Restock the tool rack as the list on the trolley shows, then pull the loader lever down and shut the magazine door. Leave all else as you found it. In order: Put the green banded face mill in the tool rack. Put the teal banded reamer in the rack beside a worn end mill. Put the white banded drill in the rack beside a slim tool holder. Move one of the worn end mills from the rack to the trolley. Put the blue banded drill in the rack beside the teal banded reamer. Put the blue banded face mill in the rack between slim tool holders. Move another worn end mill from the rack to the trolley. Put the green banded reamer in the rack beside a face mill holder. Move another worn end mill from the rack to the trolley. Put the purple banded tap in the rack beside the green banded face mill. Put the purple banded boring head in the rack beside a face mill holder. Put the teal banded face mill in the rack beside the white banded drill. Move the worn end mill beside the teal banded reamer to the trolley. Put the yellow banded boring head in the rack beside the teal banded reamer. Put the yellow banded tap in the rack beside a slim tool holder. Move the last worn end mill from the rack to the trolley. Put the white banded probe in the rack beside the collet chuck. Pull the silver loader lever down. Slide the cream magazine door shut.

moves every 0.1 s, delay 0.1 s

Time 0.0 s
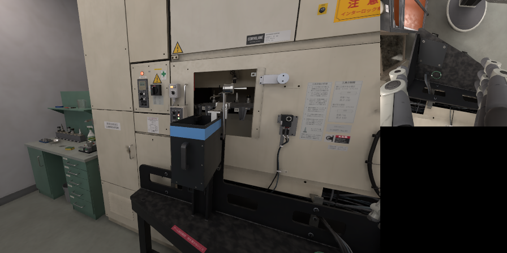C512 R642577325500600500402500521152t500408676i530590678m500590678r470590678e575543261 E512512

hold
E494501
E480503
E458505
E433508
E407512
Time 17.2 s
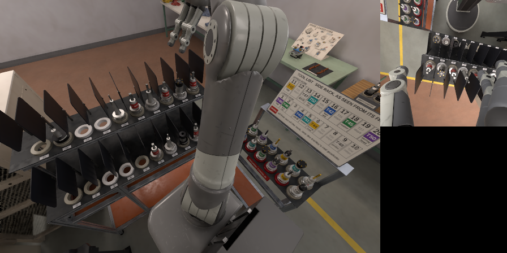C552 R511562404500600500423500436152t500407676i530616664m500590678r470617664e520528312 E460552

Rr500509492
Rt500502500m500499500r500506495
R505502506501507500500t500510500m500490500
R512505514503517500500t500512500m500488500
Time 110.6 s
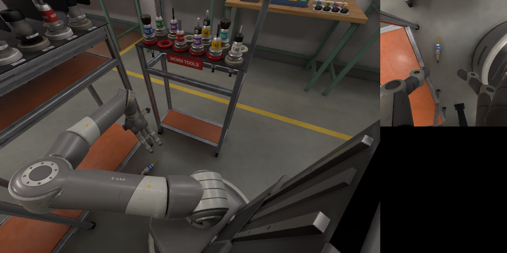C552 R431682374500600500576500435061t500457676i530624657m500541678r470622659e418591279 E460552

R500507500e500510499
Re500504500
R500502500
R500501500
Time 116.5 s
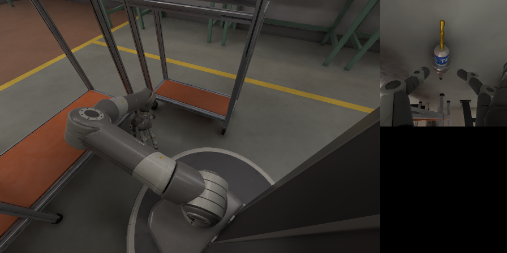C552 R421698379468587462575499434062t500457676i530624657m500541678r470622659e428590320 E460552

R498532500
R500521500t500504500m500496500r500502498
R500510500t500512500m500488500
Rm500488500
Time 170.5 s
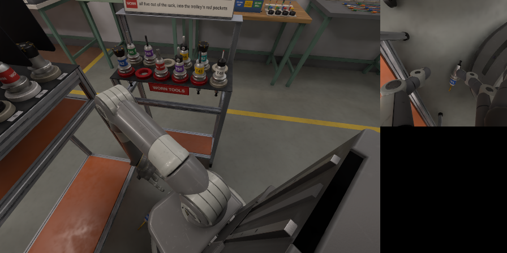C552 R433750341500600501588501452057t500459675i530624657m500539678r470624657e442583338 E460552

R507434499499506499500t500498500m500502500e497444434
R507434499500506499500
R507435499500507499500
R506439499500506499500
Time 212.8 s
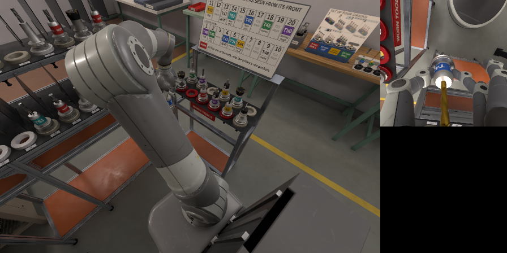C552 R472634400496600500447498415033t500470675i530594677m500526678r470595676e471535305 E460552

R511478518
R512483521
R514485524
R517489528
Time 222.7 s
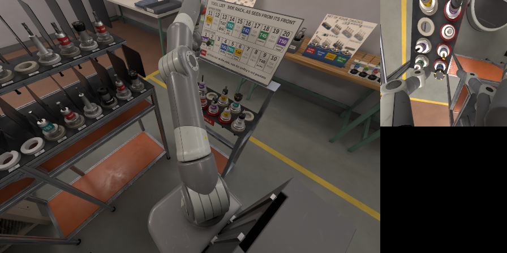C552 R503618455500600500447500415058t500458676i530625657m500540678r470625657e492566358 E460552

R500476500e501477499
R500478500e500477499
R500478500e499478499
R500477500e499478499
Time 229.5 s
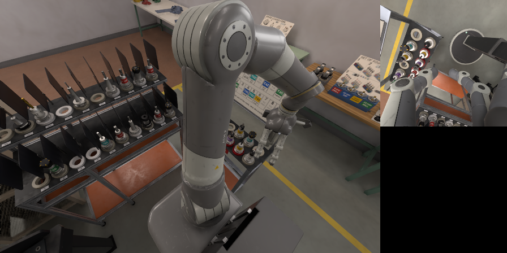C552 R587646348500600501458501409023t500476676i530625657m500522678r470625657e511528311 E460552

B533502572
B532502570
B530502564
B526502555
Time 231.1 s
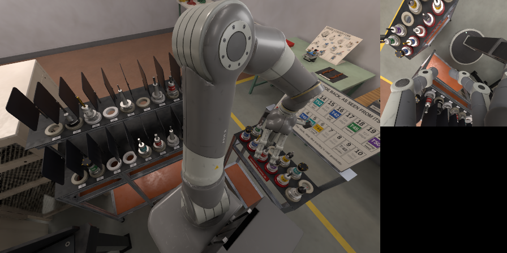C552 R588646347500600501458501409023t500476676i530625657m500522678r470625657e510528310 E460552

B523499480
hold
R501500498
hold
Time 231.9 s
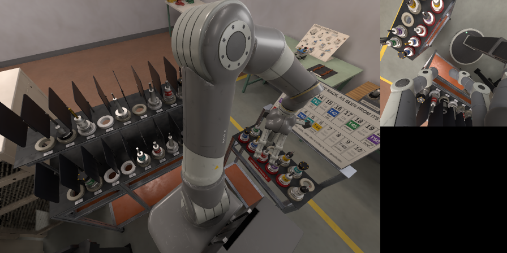C552 R588646347500600501458501409023t500476676i530625657m500522678r470625657e509528312 E460552

hold
hold
hold
hold
Re493504511
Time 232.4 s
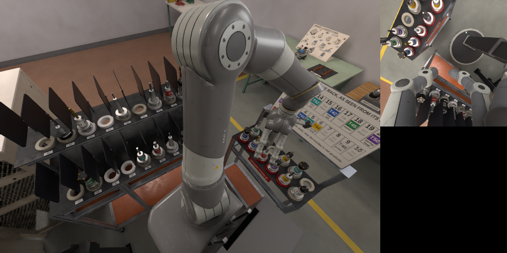C552 R588646347500600501458501409023t500476676i530625657m500522678r470625657e509528312 E460552

Re487509521
Re485511523
Re486512523
Re487513524
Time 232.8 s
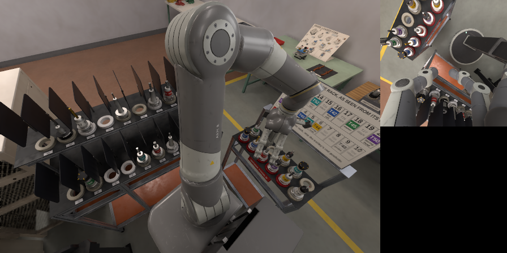C552 R588646347500600501458501409023t500476676i530625657m500522678r470625657e504531319 E460552

Re487514525
Re488516525
Re489517525
Re489518524
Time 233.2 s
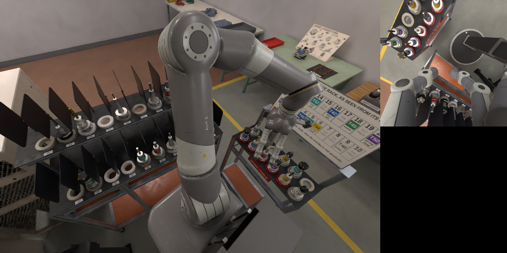C552 R588646347500600501458501409023t500476676i530625657m500522678r470625657e498538330 E460552

Re490519524
Re491521524
Re492522524
Re493522523
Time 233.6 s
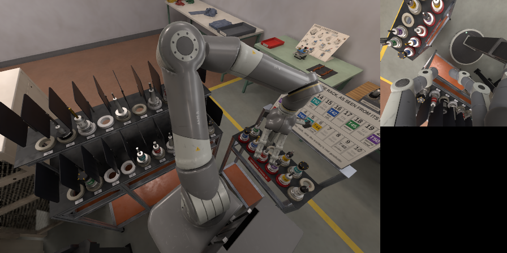C552 R588646347501600501458501409023t500476676i530625657m500522678r470625657e494546341 E460552

Re495523522
Re496524522
Re497525521
Re498525520
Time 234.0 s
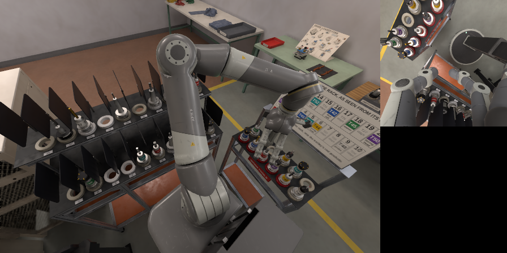C552 R588646347501600500458501409023t500476676i530625657m500522678r470625657e491556351 E460552

Re499523517
hold
hold
hold
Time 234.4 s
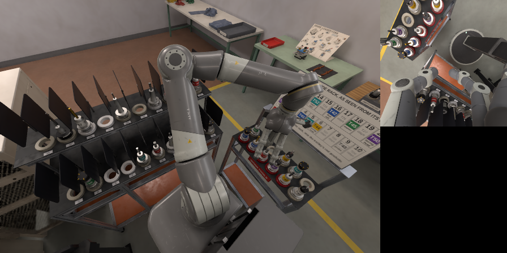C552 R588646347501600500458501409023t500476676i530625657m500522678r470625657e490565357 E460552

R503506505500501500500
R507515513500503500500
R513526522500506500500
R518535530500508500500e519520517
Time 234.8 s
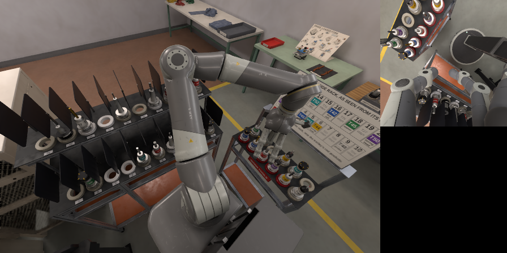C552 R589649350500600500456501410023t500476676i530625657m500522678r470625657e492566359 E460552

R521541536500510500500e522526520
R523546539500511500500e525529519
R524548541501511499500
R524548541501511499500
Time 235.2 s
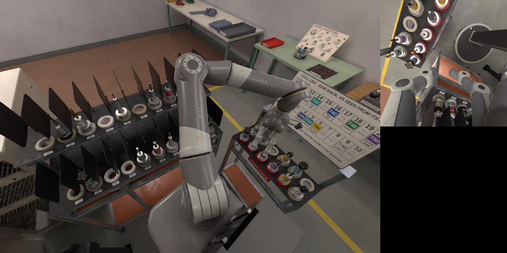C552 R598666365500600499443499418023t500476676i530625657m500522678r470625657e502577366 E460552

R524547541501511499500
R524547540501511499500
R522545538501510499500
R519539533501509499500e524531507
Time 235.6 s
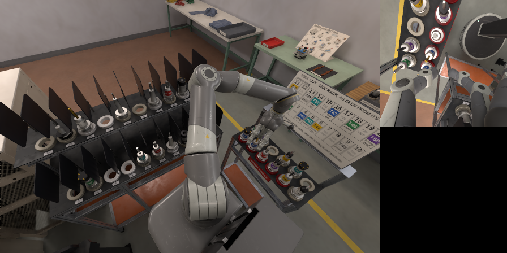C552 R609687383499600499430499428023t500476676i530625657m500522678r470625657e515590372 E460552

R514528525501507499500e518526505
R509518516501504499500
R505508508501502499500
hold
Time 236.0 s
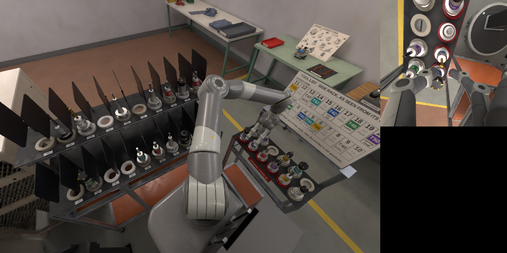C552 R615701394499600499423499436023t500476676i530625657m500522678r470625657e523602374 E460552

R500499500
hold
R500501500
R500507500
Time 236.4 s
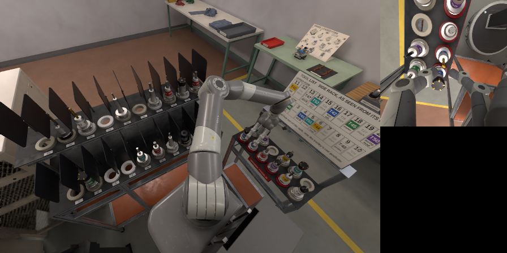C552 R615702394500600499423500437023t500476676i530625657m500522678r470625657e524602374 E460552

R500516500
R500528500
R500536500501500500500
R500534500
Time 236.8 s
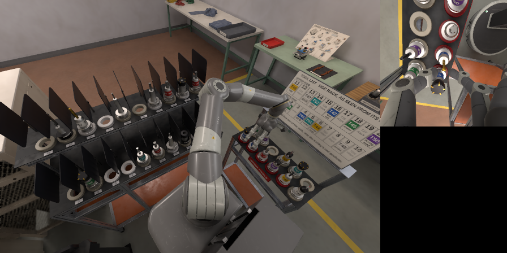C552 R615709395500600500423500437023t500476676i530625657m500522678r470625657e525606375 E460552

R500526499
R500516499
R500509500
hold
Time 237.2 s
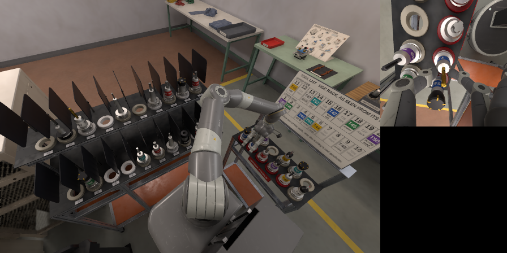C552 R615720394500600500423500437023t500476676i530625657m500522678r470625657e527613375 E460552

hold
R500500500t500505500m500496500
Rm500495500
Rt500505500m500495500
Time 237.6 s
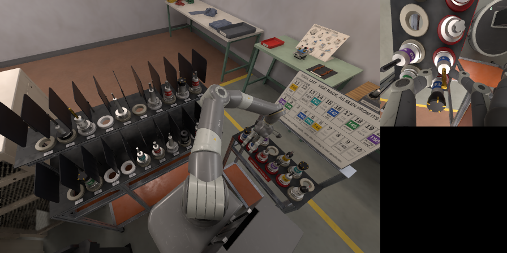C552 R616721395500600500423500437022t500476676i530625657m500521678r470625657e527613375 E460552

Rt500505500m500495500
Rt500505500m500495500
Rt500505500m500495500
Rt500505500m500499500
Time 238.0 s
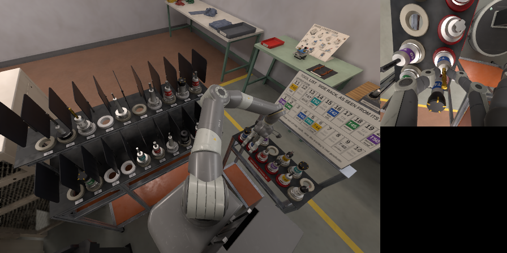C552 R616722395500600500423500437010t500482676i530625657m500516678r470625657e527613375 E460552

Rt500503500
Rt500509496i500497503m500484493r500497503
Rt500518491i500493506m500469484r500493506
Rt500525486i500493506m500460476r500493506
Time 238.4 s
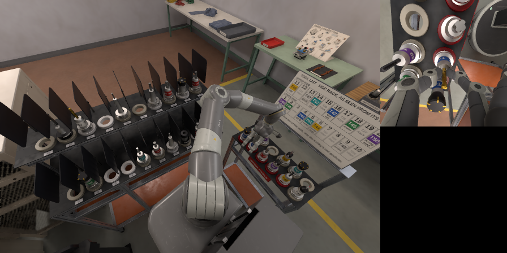C552 R615722394500600500423500437005t500486676i530624658m500514678r470624658e527613375 E460552

Rt500524487i500492506m500462477r500492506
Rt500524487i500492506m500461477r500492506
Ri500492506r500492506
Ri500492505r500492505
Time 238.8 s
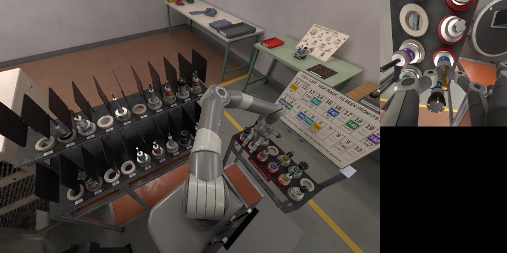C552 R615722394500600500423500437003t500487675i530614666m500513678r470614665e527614375 E460552

Ri500492505r500492505
Ri500493505r500492505
Ri500492505r500492505
Ri500495503r500492505
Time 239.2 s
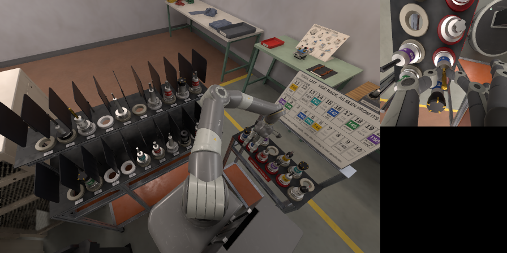C552 R615722394500600500423500437003t500487675i530606672m500513678r470604672e527614375 E460552

Ri500501499r500494503
Ri500501499r500497501
hold
Ri500497501r500498501
hold
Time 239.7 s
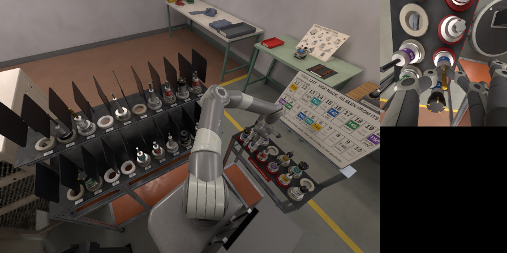C552 R615722394500600500423500437003t500487675i530601674m500513678r470597676e527614375 E460552

Ri500497502r500497501
Ri500496502
hold
Ri500499500
R500497500i500499500
R500496500
R500495500i500498501
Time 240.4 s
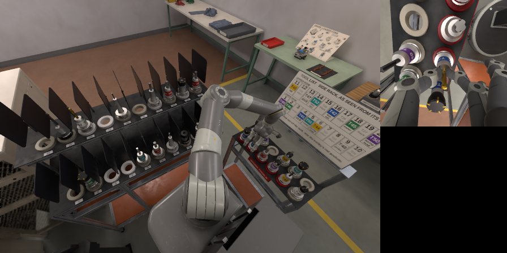C552 R615722394500600500423500437003t500487675i530597676m500513678r470594676e527613375 E460552

R500492500
R500489499
R500486499
R500483500
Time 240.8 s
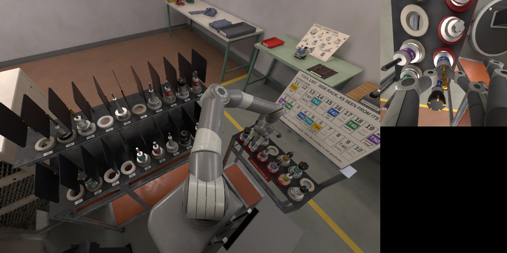C552 R615720394500600500423500437003t500487675i530595676m500513678r470594676e526613375 E460552

R500477500
R499476499
R499477499e495493500
R499480500e496495500
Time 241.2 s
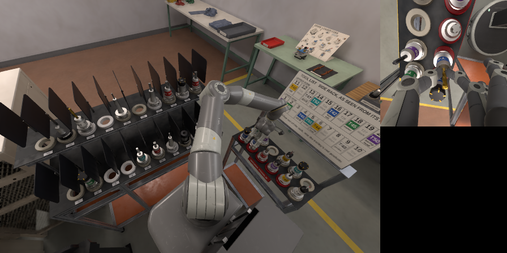C552 R615712394500600500423500437003t500487675i530595676m500513678r470594676e525608375 E460552

R500483500e498491499
R500486499e500491499
R500489499e499493499
R499492499e500497500
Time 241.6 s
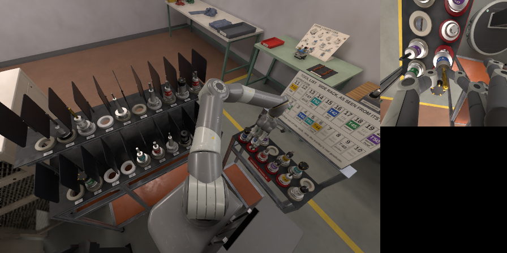C552 R615707394500600500423500437003t500487675i530595676m500513678r470594676e524606375 E460552

Re500498500
hold
hold
hold
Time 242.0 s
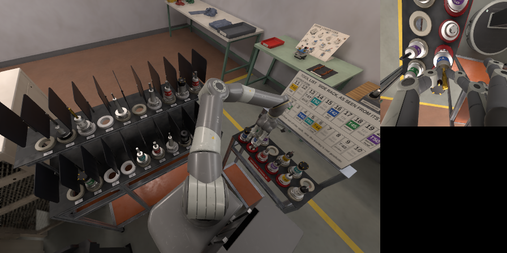C552 R615707394500600500423500437003t500487675i530595676m500513678r470594676e524605375 E460552

hold
hold
R499495499
hold
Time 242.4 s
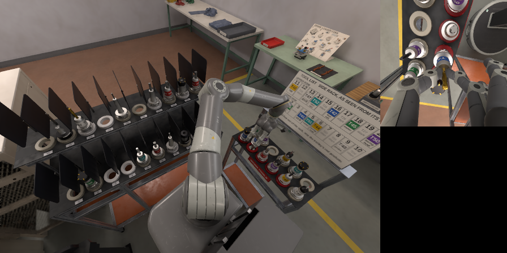C552 R615707394500600500423500437003t500487675i530595676m500513678r470594676e524605375 E460552

hold
hold
R500491500
R499486500
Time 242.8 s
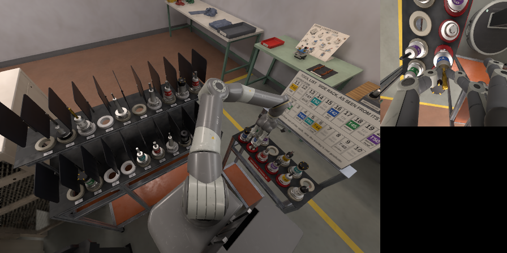C552 R615706394500600500423500437003t500487675i530595676m500513678r470594676e524605375 E460552

R499481499
R499478498
R498476498
R496475498
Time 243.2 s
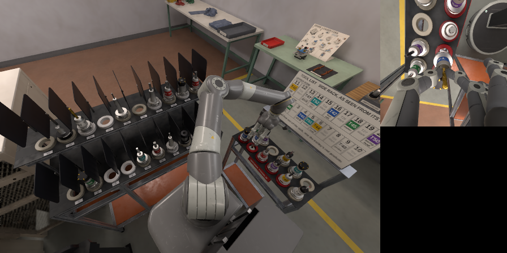C552 R615700394500600501423500437003t500487675i530595676m500513678r470594676e523602374 E460552

R493479496500498500500
R489484494500496500500
R483487491500495500500
R478487489500494500500
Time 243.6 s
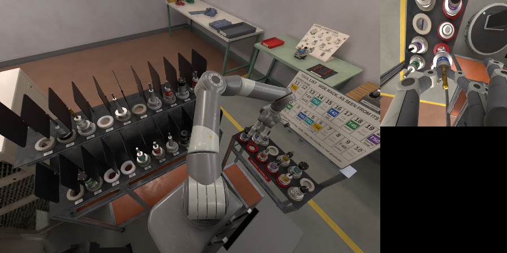C552 R611693392500600501425500434003t500487675i530595676m500513678r470594676e519596373 E460552

R473486487499493500500
R468485486499492500500
R463483486500492500500
R459482485500492500500
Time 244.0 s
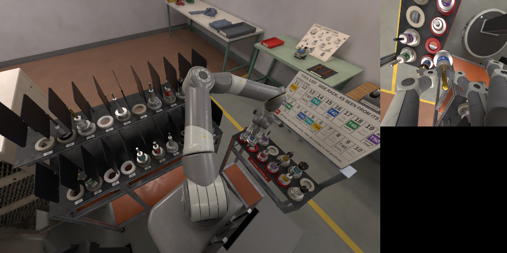C552 R599689387500600500433501426003t500487675i530595676m500513678r470594676e507591372 E460552

R455480484499491500500e456486488
R452480484499491501500
R450479485500492501500
R449479485500492500500
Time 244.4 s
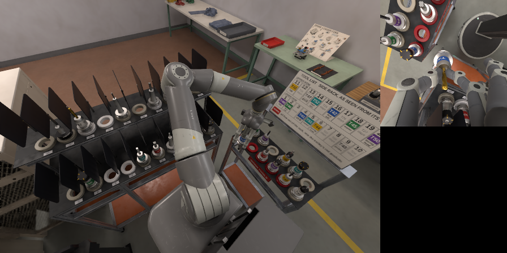C552 R579681380500600501443501418003t500487675i530595676m500513678r470594676e488584367 E460552

R449479485499491500500
R449479486499490501500e454488471
R450479486499490501500e455489467
R450480486499489500500e458487461
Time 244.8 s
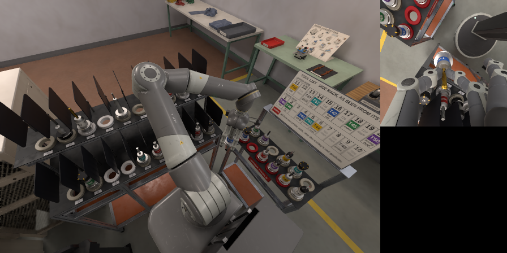C552 R557674374501600501455501410003t500487675i530595676m500513678r470594676e467577355 E460552

R450480486499489500500e459488457
R449479486499490501500
R449480486499490501500
R450481486500490501500
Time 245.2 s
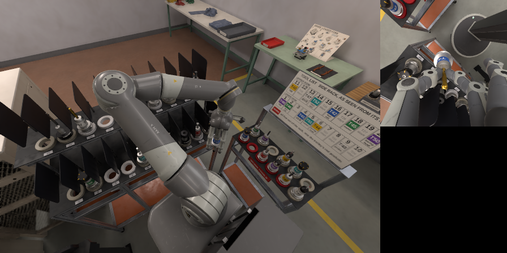C552 R535667368501600501470501405003t500487675i530595676m500513678r470594676e447572336 E460552

R450482484500490500500
R450483482499489500500e472500442
R450485481499489501500
R450487481499490501500
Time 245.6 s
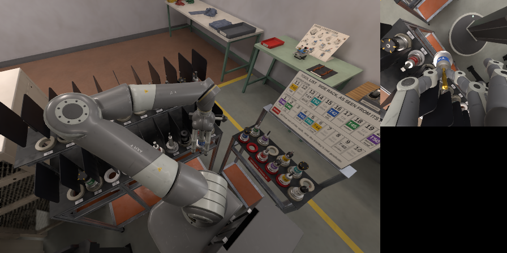C552 R513661361501600500486501401003t500487675i530595676m500513678r470594676e433571311 E460552

R451489479500490501500
R451490477500489501500
R451492476499489500500e496507436
R451494476499489500500
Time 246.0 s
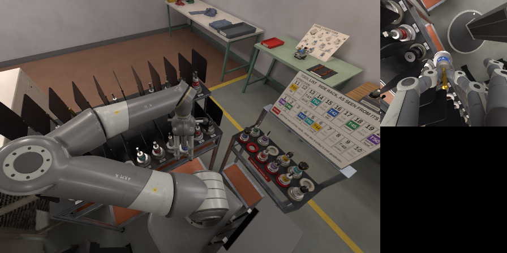C552 R491657351500600501502501400003t500487675i530595676m500513678r470594676e427571281 E460552

R451495476500489501500
R452495474500490501500
R453496473499490501500
R453497474499490501500
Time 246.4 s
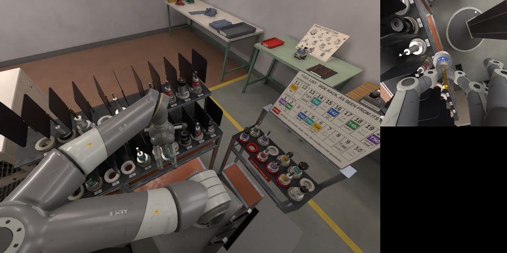C552 R470657340501600501517501402003t500487675i530595676m500513678r470594676e429575253 E460552

R454496475499490501500e519505457
R456496476500490501500e519506463
R459496478500491501500e518502470
R464496481499492500500e515499478
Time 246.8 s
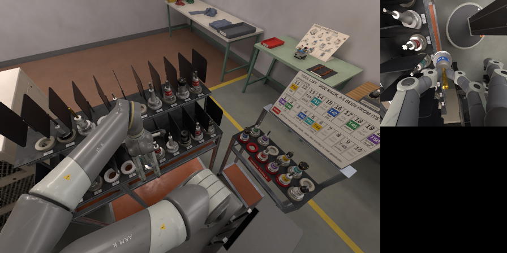C552 R450657329500600501532501405003t500487675i530595676m500513678r470594676e437577232 E460552

R468496485499493500500e513497484
R472496488500494501500
R476496491500495501500
R480496494500495501500
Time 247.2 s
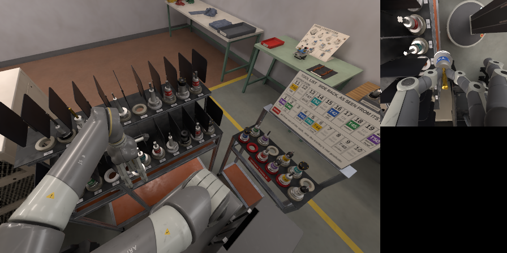C552 R437657322501600500541500409003t500487675i530595676m500513678r470594676e443578224 E460552

R485496498500496501500
R490496500
R495496500500499500500
hold
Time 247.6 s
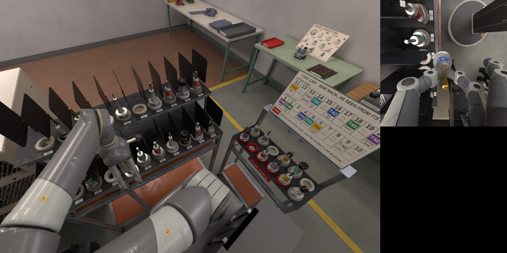C552 R431657321500600500545500411003t500487675i530595676m500513678r470594676e444577223 E460552

hold
R501496500500500501500
hold
R500496500
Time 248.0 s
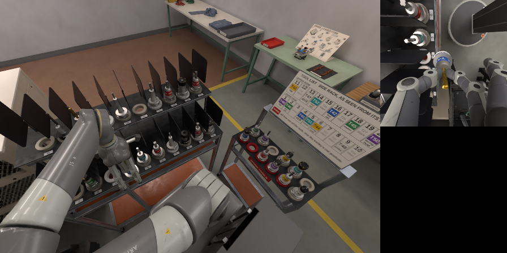C552 R431657321500600500546500411003t500487675i530595676m500513678r470594676e444577223 E460552

R497495500500499500500
R493495501500498500500
R488495503500498500500
R485496506500498500500
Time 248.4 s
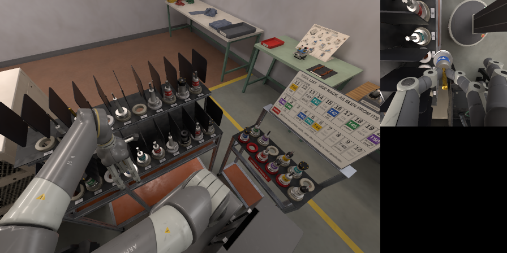C552 R428657321500600500548500412003t500487675i530595676m500513678r470594676e444577224 E460552

R482496510
R480496514
R480496520e485502520
R481496524
